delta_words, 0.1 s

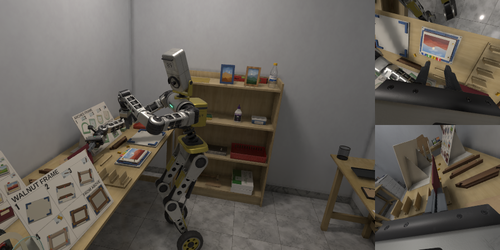R -561 724 1443, -14 25 -96, -95 23 20, 2. L -331 579 1531, 5 96 26, -19 27 -94, 36. Base. Camera 846, 2 34 94, 100 -6 0

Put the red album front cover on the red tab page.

R right 4 up 8 away 43 tipnear 2 tipright 6 close 2 L right 0 B500500500
